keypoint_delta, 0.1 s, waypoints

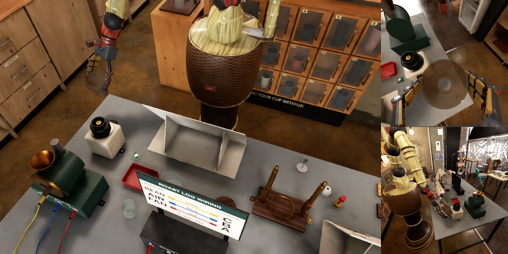R -434 823 924, -40 82 -41, -70 2 72, 108. Camera 1062, -2 78 62, 100 2 0

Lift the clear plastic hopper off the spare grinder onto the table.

R499574554476502508501498518
